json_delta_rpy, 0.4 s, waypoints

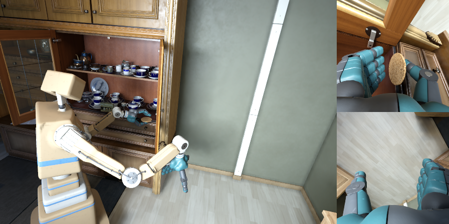R 621 -463 716, -1 0 -100, 0 100 0, 156, tips 0 -96 181, 43 93 184, 14 93 184, -14 93 184, -43 93 184. L 731 211 814, 93 -15 -34, -37 -31 -88, 49, tips 0 38 180, 43 -37 184, 14 -37 184, -14 -37 184, -43 -37 184. Camera 13 -1235 1618, 50 76 -41, 85 -53 6

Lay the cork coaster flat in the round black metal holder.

{"right": {"position": {"x": 0.1, "y": -0.2, "z": -0.9}, "rotation": {"roll": 0.0, "pitch": -0.1, "yaw": -0.1}, "index": {"index_x": 0.0, "index_y": -0.1, "index_z": 0.0}, "middle": {"middle_x": 0.0, "middle_y": -0.1, "middle_z": 0.0}, "ring": {"ring_x": 0.0, "ring_y": -0.1, "ring_z": 0.0}, "little": {"little_x": 0.0, "little_y": -0.1, "little_z": 0.0}}, "left": {"position": {"x": -10.4, "y": -0.6, "z": -5.1}, "rotation": {"roll": 6.4, "pitch": -8.2, "yaw": 0.7}, "grip": 0.24, "thumb": {"thumb_x": 0.0, "thumb_y": -5.0, "thumb_z": -0.2}, "index": {"index_x": 0.0, "index_y": 6.3, "index_z": -0.2}, "middle": {"middle_x": 0.0, "middle_y": 6.3, "middle_z": -0.2}, "ring": {"ring_x": 0.0, "ring_y": 6.3, "ring_z": -0.2}, "little": {"little_x": 0.0, "little_y": 6.3, "little_z": -0.2}}}
